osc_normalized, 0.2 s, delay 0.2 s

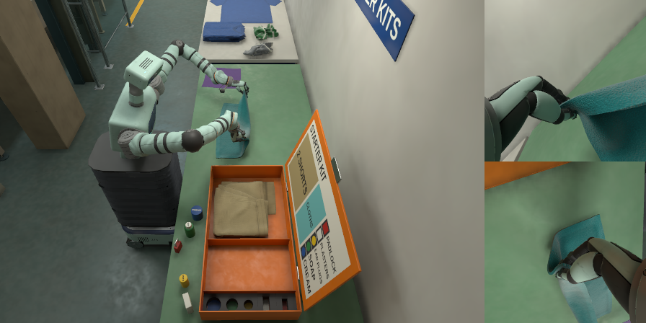R 603 -11 117, 71 41 -56, -60 -5 -80, 0, tips 11 34 104, 18 39 104, 3 42 105. L 616 409 107, 49 0 -87, -87 -1 -49, 0, tips 12 -30 105, 18 -42 105, 3 -41 106. Base. Camera 585 -1186 1238, 0 67 -74, 100 0 0

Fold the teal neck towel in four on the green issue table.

[-0.128, -0.012, -0.069, -0.016, -0.041, 0.011, 1.00, 0.000, 0.000, 0.000, 0.000, 0.000, 0.000, 0.000, 0.000, 0.000, -0.121, 0.009, -0.061, 0.001, -0.060, 0.002, 1.00, 0.000, 0.000, 0.000, 0.000, 0.000, 0.000, 0.000, 0.000, 0.000, 0.000, 0.000, 0.000]
